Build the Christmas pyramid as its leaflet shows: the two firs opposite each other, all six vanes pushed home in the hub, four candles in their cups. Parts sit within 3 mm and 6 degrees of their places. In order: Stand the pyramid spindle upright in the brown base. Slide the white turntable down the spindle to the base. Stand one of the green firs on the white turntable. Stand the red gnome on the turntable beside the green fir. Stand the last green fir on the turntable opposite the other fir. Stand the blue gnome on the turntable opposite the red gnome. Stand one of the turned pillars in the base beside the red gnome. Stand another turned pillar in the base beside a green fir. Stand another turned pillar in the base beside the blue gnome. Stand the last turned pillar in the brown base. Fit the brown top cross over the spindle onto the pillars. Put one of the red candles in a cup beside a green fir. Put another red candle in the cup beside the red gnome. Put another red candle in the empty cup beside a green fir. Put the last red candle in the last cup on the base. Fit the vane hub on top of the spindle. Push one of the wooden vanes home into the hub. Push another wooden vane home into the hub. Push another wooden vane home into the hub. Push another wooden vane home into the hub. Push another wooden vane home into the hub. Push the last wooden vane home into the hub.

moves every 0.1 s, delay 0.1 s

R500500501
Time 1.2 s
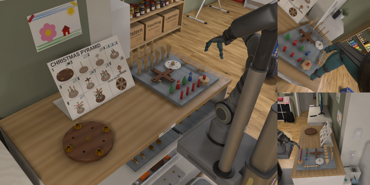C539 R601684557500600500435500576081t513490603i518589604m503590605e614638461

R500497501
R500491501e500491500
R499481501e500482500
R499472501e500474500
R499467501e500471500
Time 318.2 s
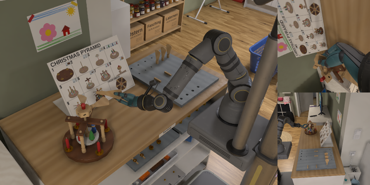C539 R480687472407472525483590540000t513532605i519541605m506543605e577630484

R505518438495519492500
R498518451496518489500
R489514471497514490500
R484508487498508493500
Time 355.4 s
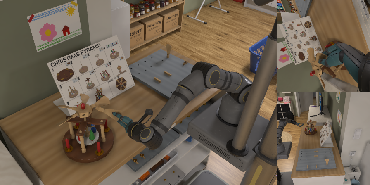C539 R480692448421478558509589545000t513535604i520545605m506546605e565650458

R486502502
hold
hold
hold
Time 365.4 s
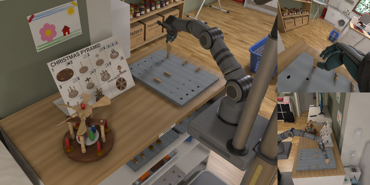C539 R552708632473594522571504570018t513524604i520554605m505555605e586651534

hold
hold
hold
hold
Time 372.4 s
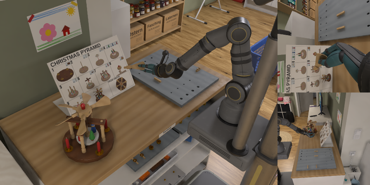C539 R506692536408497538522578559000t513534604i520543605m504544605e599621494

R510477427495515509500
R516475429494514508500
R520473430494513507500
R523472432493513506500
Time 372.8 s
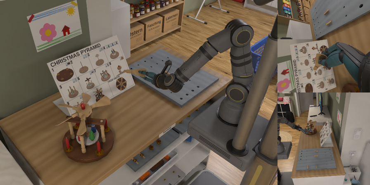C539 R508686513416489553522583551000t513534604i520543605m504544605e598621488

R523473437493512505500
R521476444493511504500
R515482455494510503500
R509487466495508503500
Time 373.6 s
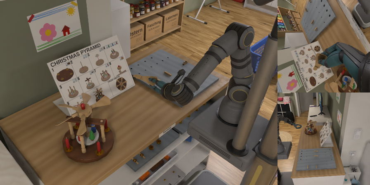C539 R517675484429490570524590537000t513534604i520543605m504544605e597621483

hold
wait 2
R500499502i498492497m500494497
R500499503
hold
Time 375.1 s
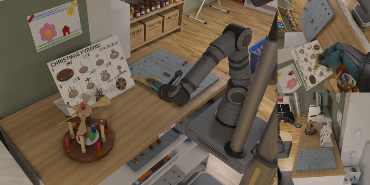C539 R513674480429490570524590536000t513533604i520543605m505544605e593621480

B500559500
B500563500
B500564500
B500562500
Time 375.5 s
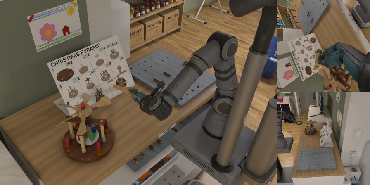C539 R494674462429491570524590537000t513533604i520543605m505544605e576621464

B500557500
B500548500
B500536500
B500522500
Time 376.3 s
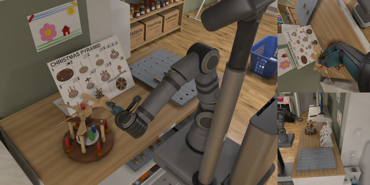C539 R476674445429490570524590537000t513533604i520543605m505544605e556621444

hold
hold
hold
R501509501
R502520499
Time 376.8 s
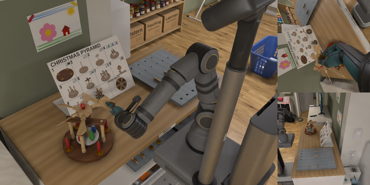C539 R475674445429491570524590537000t513533604i520543605m505544605e555621444

R507535496
R511544493
R509547494
R503543497i497491496
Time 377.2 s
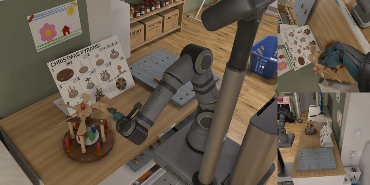C539 R477683443429490570524590537000t513533604i520543605m505544605e549623445

R495531503
R489517506
R490507507
hold
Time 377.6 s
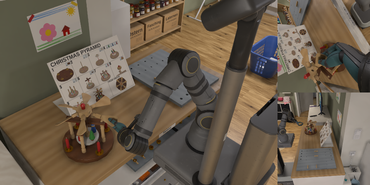C539 R477694443429490570524590537000t513533604i520543605m505544605e541627446

R497500503
hold
hold
hold
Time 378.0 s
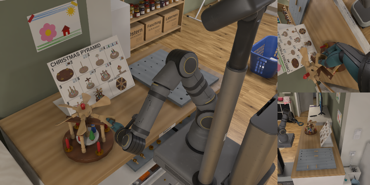C539 R475694444429490570524590537000t513533604i519543605m505544605e540627446

R501497502500501499500
R502495503501501499500
R502495503501501499500
R502496503501501499500m500495497
R501498502
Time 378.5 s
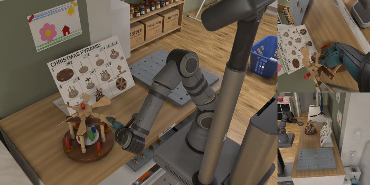C539 R475693444430491570525589537000t513533604i519543605m505544605e540627446

hold
hold
R498500503
R496500504500500501500
R494500505
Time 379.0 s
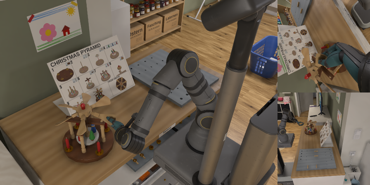C539 R475693445430491571526589537000t513533604i519543605m505544605e540627446

R493500505
R493499505
R494500505
R496500504
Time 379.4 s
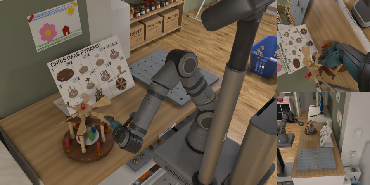C539 R473693446430490571525589537000t513533604i519543605m505544605e539628446

hold
hold
hold
R500499501
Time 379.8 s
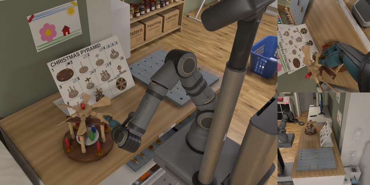C539 R472693446430490571525589538000t513533604i519543605m505544605e539628447

hold
hold
R498499502
R496499503499500501500
R494500504
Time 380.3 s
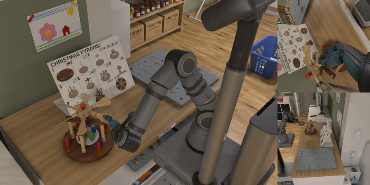C539 R472693446430490571525589538000t513533604i519543605m505544605e539628447

R493500505
R495500504499500500500
hold
hold
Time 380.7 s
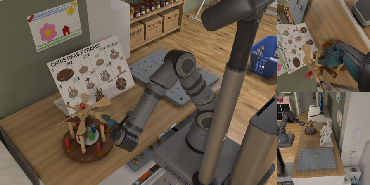C539 R470693447430490571525590537000t513533604i519543605m505544605e538628447

Rt501515494m500495498
hold
hold
hold
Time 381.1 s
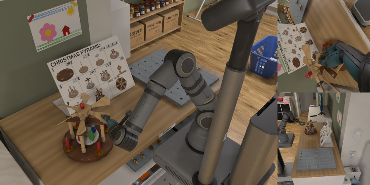C539 R469693447430491571525590536000t512534604i519543605m505545605e538628447

hold
Rt501507498i499496499m500497499
R501501502t501500500i500499500m500499500
R501502502t500499500i500501500m500501500
R501503503t500499500i500502500m500502500
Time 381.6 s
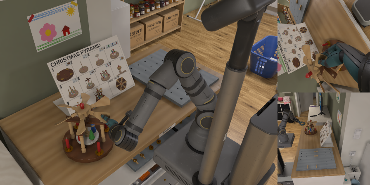C539 R470693447430491571525590536000t512532605i520544606m505545606e538628447

R501503503t500498500i500504500m500503500
R503503502t500498500m500503500
R510503498t500492500i500509500m500508500
R520503494t500489500i500512500m500511500
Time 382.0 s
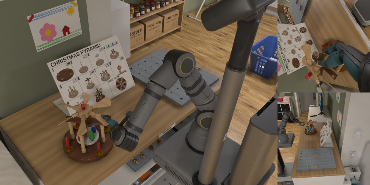C539 R470694448430491571525590536005t512530605i520547606m505548605e538629447

R533503487499499500500m500510500
R539504480498498500500t500505500i500497500m500495500
R527505468496493499500t500507500i500494500m500495500
R506506458493489498500m500494500
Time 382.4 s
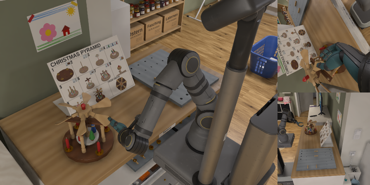C539 R479696443429491570524590536018t512524605i520555606m506554606e541627446

R481506453491485498500t500506500i500493500m500494500
R463504454491483499500t500505500i500494500
R450500459492483500500t500505500i500493500m500494500
R444497466495484501500t500505499i500494499m500494499e474518500
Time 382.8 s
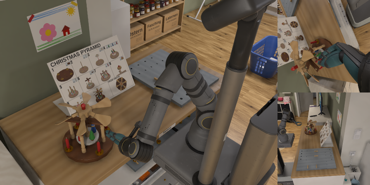C539 R474698429419498559521593531003t512532605i520547606m506547606e539628443

R445496473497487501500t500503499i500497499m500498499
R449497481498489501500t501507498i499495498m499496498
R460499491499492500500t501512496i498494498m499495497
R471499500500493500500t502514494i498493497m499493496
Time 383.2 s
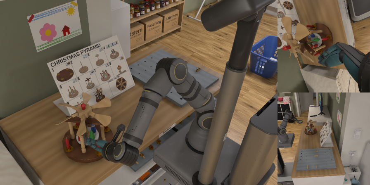C539 R457697419412500548516594530000t512536604i520542605m505544605e531633443

R483500505t501505498i499497499m500498499
Rt501501499i500499499m500499500
Rt501501500
Rm500499500
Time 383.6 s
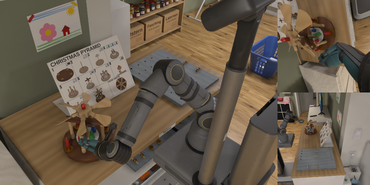C539 R451697420410500544515594531000t512536603i520542605m505543605e529635444

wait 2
R499498504499500500500
R498498507
R498498509
R499498511
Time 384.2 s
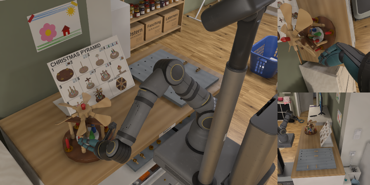C539 R451697420410500543515594531000t513536604i520543605m505543605e529635444

R499497510
R500495508
R500494505
R500493503
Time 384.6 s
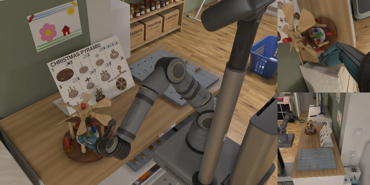C539 R450696423410500543515594531000t513536604i520543605m505543605e530634445

R500494502
hold
hold
hold
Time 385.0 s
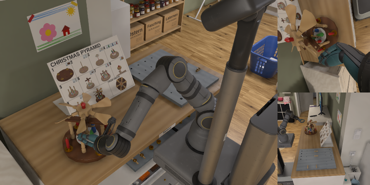C539 R450695424410500543515594531000t513536604i520543605m505543605e531633446

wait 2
R501502501
R501505499
R501506497
R501504492
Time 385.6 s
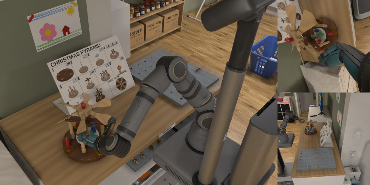C539 R450695424410500543515594531000t513536604i520543605m505543605e531633446

R501501484499501500500
R501499476497503501500
R500493475489509502500
R498487481481515503500
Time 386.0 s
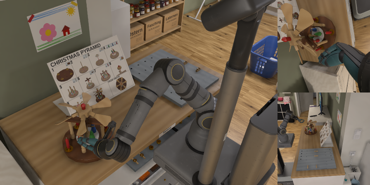C539 R451696419410500544515594530000t513536604i520543605m505543605e529635444

R493480494474520505500
R488477506470523506500
R482477513469524507500
R476479514468525508500
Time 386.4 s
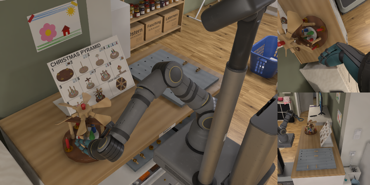C539 R449692416420509559514599505000t513536604i520543605m505543605e528636443

R469483511469525510500
R463487510470525511500
R456494511471526513500
R451501516473527513500
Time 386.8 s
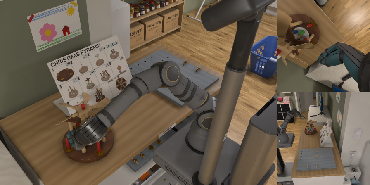C539 R441687419436524573501595469000t513536604i520543605m505543605e525639445

R446510524474528514500
R445517532476529514500
R451520537479528513500
R461520538483526511500
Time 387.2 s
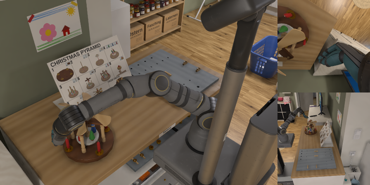C539 R426689425455539580476581447000t513536604i520543605m505543605e517649442

R477515532487521509500
R490510525491516507500
R497504515494510505500
R500502508
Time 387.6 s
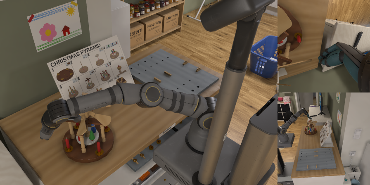C539 R417694436471549583454569444000t513536604i520543605m505543605e512658441

hold
hold
hold
R501499501
hold
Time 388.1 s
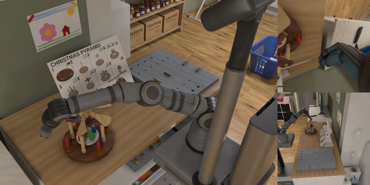C539 R417695437474550582450566444000t513536604i520543605m505543605e513658442

R504498502
R507497504
R509497505
R510498507
R509498506
